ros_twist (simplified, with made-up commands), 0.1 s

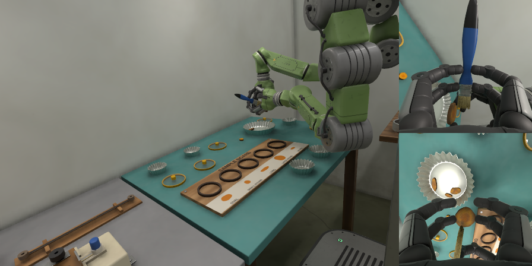R 481 -70 129, 0 1 -100, -99 -11 0, 28, tips 18 -22 131, 18 22 131, -18 25 131, -18 -25 131. L 502 23 195, 99 -6 -9, 6 -43 90, 10, tips 18 15 130, 18 -11 130, -18 -18 130, -18 19 130. Base. Camera -169 890 413, 75 -59 -30, -65 -74 -15

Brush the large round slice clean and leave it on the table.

right_twist: {linear: {x: -0.003, y: 0.003, z: 0.002}, angular: {x: 0.00, y: 0.00, z: 0.00}}
right_gripper: {position: 0.028}
right_thumb: {thumb_x: 0.000, thumb_y: 0.000, thumb_z: 0.000}
right_index: {index_x: 0.000, index_y: 0.000, index_z: 0.000}
right_middle: {middle_x: 0.000, middle_y: 0.000, middle_z: 0.000}
right_ring: {ring_x: 0.000, ring_y: 0.010, ring_z: 0.000}
left_twist: {linear: {x: -0.007, y: -0.053, z: -0.027}, angular: {x: 0.00, y: 0.00, z: 0.00}}
left_gripper: {position: 0.000}
left_thumb: {thumb_x: 0.000, thumb_y: 0.000, thumb_z: 0.000}
left_index: {index_x: 0.000, index_y: 0.000, index_z: 0.000}
left_middle: {middle_x: 0.000, middle_y: 0.000, middle_z: 0.000}
left_ring: {ring_x: 0.000, ring_y: 0.000, ring_z: 0.000}
cmd_vel: {linear: {x: 0.000, y: 0.000}, angular: {z: 0.00}}
